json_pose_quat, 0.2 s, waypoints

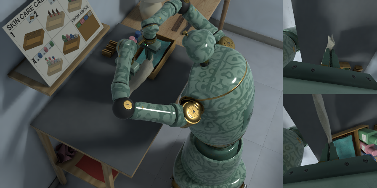R 468 -11 202, 0 0 -100, 99 -13 0, 4. L 494 166 205, 0 -1 -100, 99 -13 1, 4. Base. Camera -58 1092 1481, 28 -54 -79, -89 -47 1
{"right": {"position": [0.468, -0.011, 0.202], "rotation": [0.001, -0.753, -0.658, 0.000], "gripper": 0.004}, "left": {"position": [0.494, 0.166, 0.205], "rotation": [0.004, 0.753, 0.658, 0.000], "gripper": 0.004}, "base": [0.000, 0.000, 0.000]}

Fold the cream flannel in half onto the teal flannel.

{"right": {"position": [0.472, -0.021, 0.203], "rotation": [0.001, -0.749, -0.663, 0.001], "gripper": 0.000}, "left": {"position": [0.496, 0.155, 0.206], "rotation": [0.004, 0.748, 0.663, -0.001], "gripper": 0.000}}
